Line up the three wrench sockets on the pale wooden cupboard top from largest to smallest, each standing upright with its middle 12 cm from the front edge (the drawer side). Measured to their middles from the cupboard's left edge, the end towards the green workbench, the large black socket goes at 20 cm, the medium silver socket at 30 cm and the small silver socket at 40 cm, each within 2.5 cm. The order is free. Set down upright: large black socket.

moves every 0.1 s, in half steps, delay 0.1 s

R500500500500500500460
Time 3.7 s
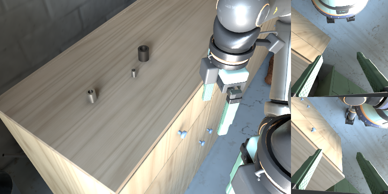C547 R534603339499600500517500401080e581569386 L531586279501600500517500401080e564560227

R495504509
R486508523500502503500e486518520
R475514543502506504500
R465520560500510506500
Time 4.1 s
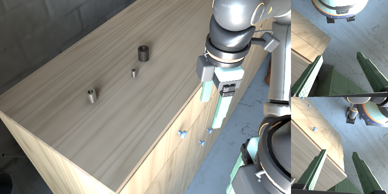C547 R532604343498600500516501401056e580570388 L531586279501600500517500401080e564560227

R456524575500512508500
R452526582502514510500
R448528586503516511500
R447528587502518513500e496544533
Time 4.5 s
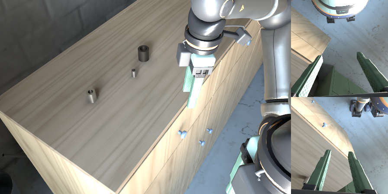C547 R523610359492600501506501400040e578579397 L531586279501600500517500401080e564560227

R447528587502520513500e506536525
R447528587503520514500e505534521
R447528587503520514500e507526515
R445526589503520514500e510518510
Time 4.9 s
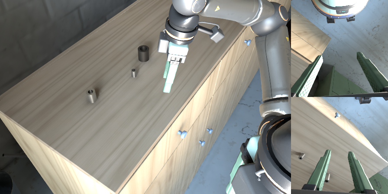C547 R513615376485599503493502400040e578588403 L531586279501600500517500401080e564560227

R447526590503520514500e503522511
R448528589503518514500e495528514
R448530589502518513500
R450532587503518511500
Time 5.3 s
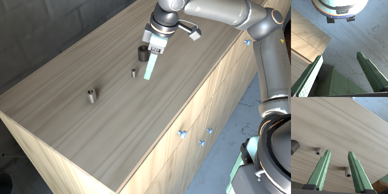C547 R501622395476597507479501402040e578594406 L531586279501600500517500401080e564560227

R454534580503516511500
R459534572502512510500
R467530557502508507500
R475524540502506504500
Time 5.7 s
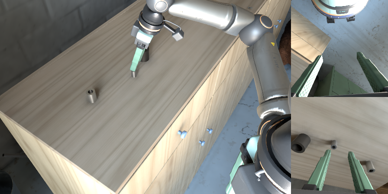C547 R490630414469595510467499406040e575600408 L531586279501600500517500401080e564560227

R486512523503504503500
R495504509
hold
hold
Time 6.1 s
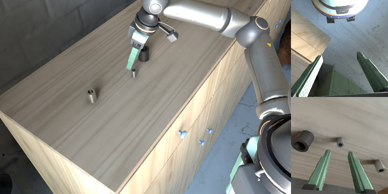C547 R487633418468594512465500406040e573601409 L531586279501600500517500401080e564560227

R501502499
R501514499
R503530497
R503542497
R503542500
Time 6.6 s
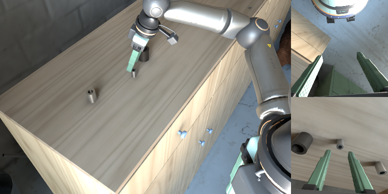C547 R488636418468594512465500406040e574603409 L531586279501600500517500401080e564560227

R503532500
R501520499
R500510500
hold
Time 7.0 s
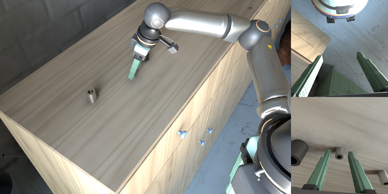C547 R488643417468594512465500406040e576605410 L531586279501600500517500401080e564560227

hold
R500500500499500501460
hold
hold
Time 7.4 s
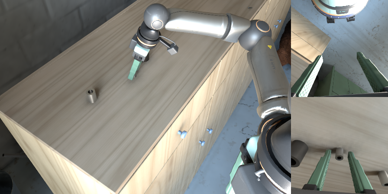C547 R488643417468594512465500406035e576605410 L531586279501600500517500401080e564560227

hold
hold
hold
R500498500
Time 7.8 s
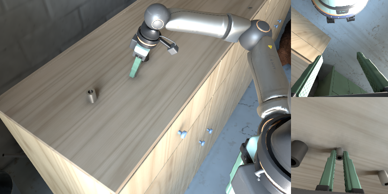C547 R488643417467594512465500406015e576605410 L531586279501600500517500401080e564560227

R500488500
R500476500
R500470500
R500472500
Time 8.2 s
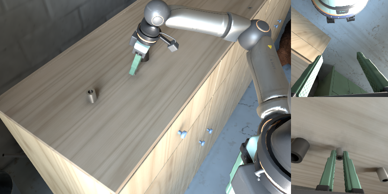C547 R488640417467594512465500406015e576605410 L531586279501600500517500401080e564560227

R500484500
R500494500
hold
hold
R518498498500502500500
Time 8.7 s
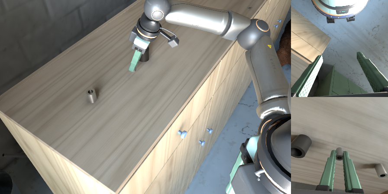C547 R488637417468594512465500406015e575604410 L531586279501600500517500401080e564560227

R540494496501504499500
R565492496501506499500
R583498494500508500500
R583512494499508499500
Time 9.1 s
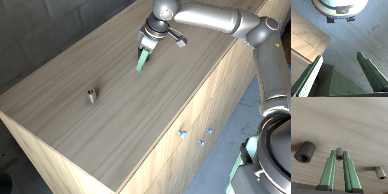C547 R496636417468594514463501407015e583602409 L531586279501600500517500401080e564560227

R572524494499508499500
R542532496
R520532497
R506524500
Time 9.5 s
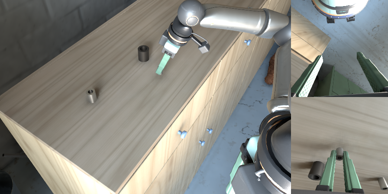C547 R511641416468594515458500409015e599600406 L531586279501600500517500401080e564560227

R500512500500500500526
hold
hold
hold
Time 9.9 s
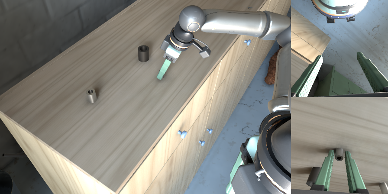C547 R511644416469594515458500409029e600601405 L531586279501600500517500401080e564560227

R500500500
hold
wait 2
R500480500
R499460501
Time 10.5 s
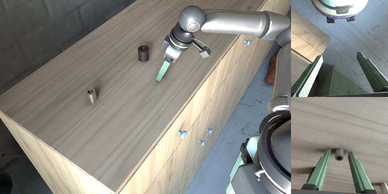C547 R511644416469594515458500409041e600601405 L531586279501600500517500401080e564560227

R492442511
R482434527500502500521
R467450552
R452472573500502500500
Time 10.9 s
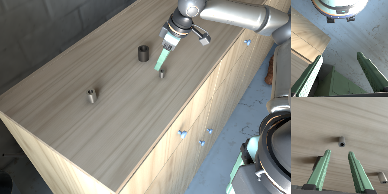C547 R510634417469594515457500409041e595599406 L531586279501600500517500401080e564560227

R448492583501502499500
R451502580
R462504563501502501500
R473504543
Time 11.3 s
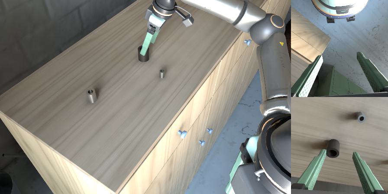C547 R501629433470594514456500410062e581600408 L531586279501600500517500401080e564560227

R486502523
hold
hold
hold
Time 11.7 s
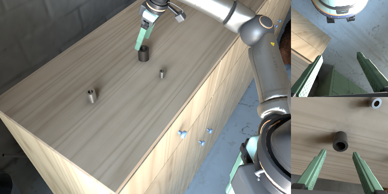C547 R496630441469594515456500410062e576600408 L531586279501600500517500401080e564560227

R499518499
R499536499
R499550499
R500552500
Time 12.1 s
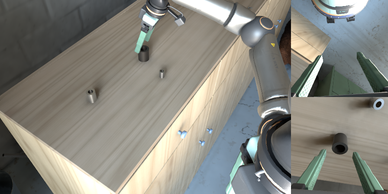C547 R496633440469594515456500410062e577602409 L531586279501600500517500401080e564560227

R501542499
R501526499
hold
R500502500
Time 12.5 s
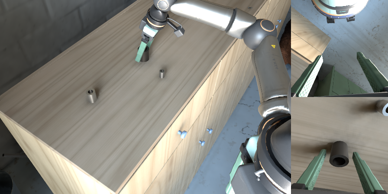C547 R496642440469594515456500410062e579604410 L531586279501600500517500401080e564560227

hold
R500500500500500500460
R500500500500500500460
R500500500500500500460
R500500500500500500460
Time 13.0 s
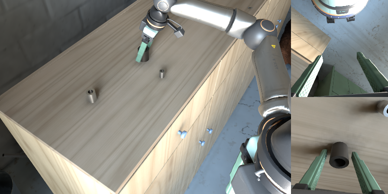C547 R496643440469594515456500410052e579604410 L531586279501600500517500401080e564560227

R500500500500500500460
R500500500500500500465
hold
hold
R500494500
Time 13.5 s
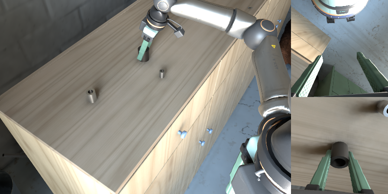C547 R496643440469594515456500410034e580604410 L531586279501600500517500401080e564560227

R500482500
R500472500
R500468500
R500474500
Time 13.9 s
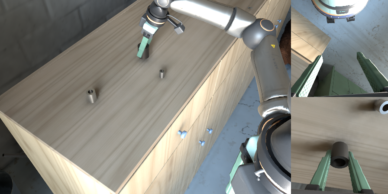C547 R496639440469594515456500410034e579604410 L531586279501600500517500401080e564560227

hold
hold
hold
R497498483
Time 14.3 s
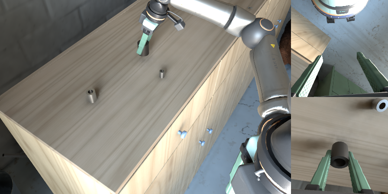C547 R496636440469594515456500410034e578603410 L531586279501600500517500401080e564560227

R492496465500498500500
R489494442500494500500
R486494423499490499500
R481494410499488499500
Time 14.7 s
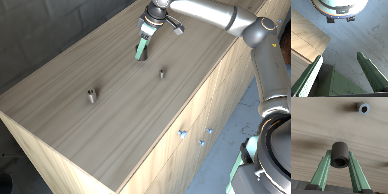C547 R494635431469594515458500409034e578602409 L531586279501600500517500401080e564560227

R478496401500486500500
R478498399499484501500
R479500397499482501500
R479502400497482500500
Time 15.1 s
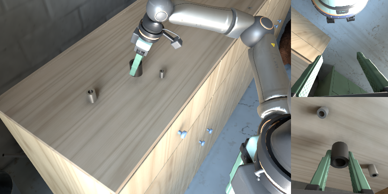C547 R489635410468594511468501405034e576601409 L531586279501600500517500401080e564560227

R479502400497484500500
R479504397500486500500
R481506401500486500500
R481516413497488500500
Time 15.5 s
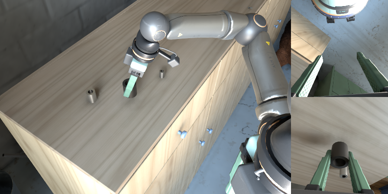C547 R485635391467594508478501402034e570598407 L531586279501600500517500401080e564560227

R484526430497490500500
R491530458499494501500
R497528480
R500520494
